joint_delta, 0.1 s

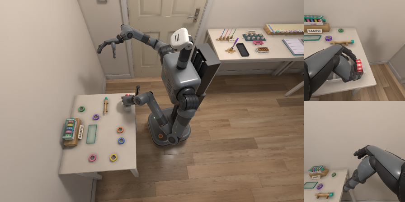R joints -11 57 41 121 -99 60 -132, 495 -325 287, 48 64 -61, 87 -45 21, 96, tips 17 -13 122, 29 106 124, 6 107 125, -18 107 121. L joints 14 27 -50 135 13 -75 80, 415 -67 47, -11 -61 -79, -99 6 9, 23, tips 17 -18 124, 26 -71 125, 6 -45 64, -14 -42 56. Torso joints 606. Base. Camera 439 606 1105, -16 -48 -86, -96 27 3

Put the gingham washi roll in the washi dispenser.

L496498494494493508501485t503485498i499516496m500500500r500500500 B500500500
